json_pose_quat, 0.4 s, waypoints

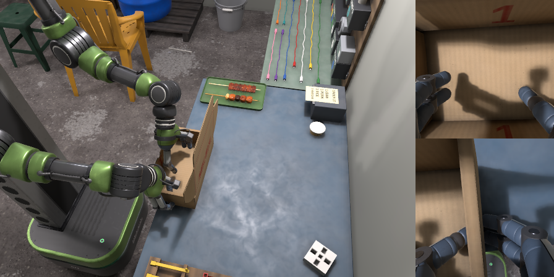R 550 -127 799, 26 -4 -97, -1 -100 3, 3, tips 0 -17 142, 12 4 144, -12 3 144. L 546 29 822, 23 2 -97, -15 -99 -6, 84, tips 0 51 145, 12 -50 147, -12 -50 147. Base. Camera 797 -524 1684, -16 59 -79, 97 22 -4
{"right": {"position": [0.550, -0.127, 0.799], "rotation": [0.018, 0.991, -0.004, 0.131], "gripper": 0.003, "thumb": [0.000, -0.017, 0.142], "index": [0.012, 0.004, 0.144], "middle": [-0.012, 0.003, 0.144]}, "left": {"position": [0.546, 0.029, 0.822], "rotation": [0.021, -0.990, 0.080, -0.113], "gripper": 0.084, "thumb": [0.000, 0.051, 0.145], "index": [0.012, -0.050, 0.147], "middle": [-0.012, -0.050, 0.147]}, "base": [0.000, 0.000, 0.000]}

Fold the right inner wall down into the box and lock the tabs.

{"right": {"position": [0.549, -0.127, 0.799], "rotation": [0.018, 0.991, -0.003, 0.130], "gripper": 0.000, "thumb": [0.000, 0.007, 0.129], "index": [0.012, -0.013, 0.134], "middle": [-0.012, -0.014, 0.135]}, "left": {"thumb": [0.000, 0.052, 0.145], "index": [0.012, -0.049, 0.147], "middle": [-0.012, -0.049, 0.147]}}
